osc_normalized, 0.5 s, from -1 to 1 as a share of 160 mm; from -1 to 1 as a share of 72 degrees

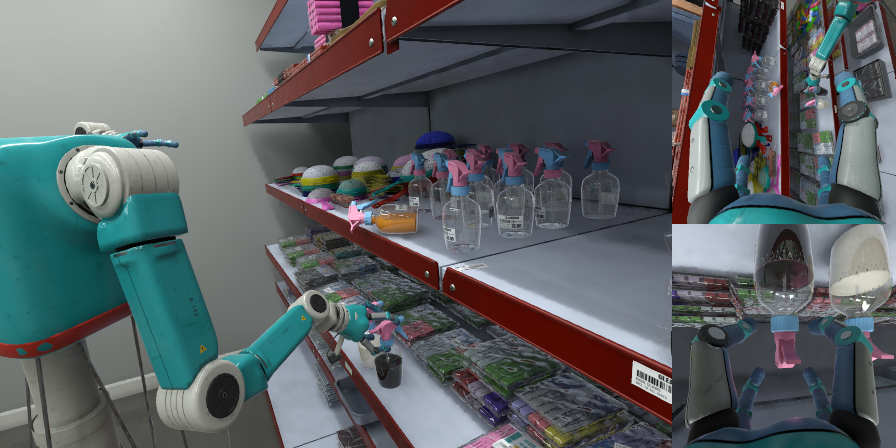R 449 -462 146, 73 -46 -51, 68 39 62, 74, tips 0 -45 123, 43 0 123, 0 42 123, -42 0 123. L 348 68 594, 3 -93 -36, -90 14 -42, 126, tips 0 73 123, 73 0 123, 0 -73 123, -73 0 123. Camera -343 -773 599, 87 44 -22, 43 -90 -11

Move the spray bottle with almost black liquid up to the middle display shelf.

[0.081, -0.050, -0.042, 0.000, 0.000, 0.000, -0.11, 0.000, 0.008, 0.002, 0.004, 0.000, -0.002, 0.000, 0.011, -0.002, -0.009, 0.000, -0.001, 0.000, 0.000, 0.000, 0.000, 0.000, 0.000, -1.00, 0.000, 0.000, 0.000, 0.000, 0.000, 0.000, 0.000, 0.000, 0.000, 0.000, 0.000, 0.000]
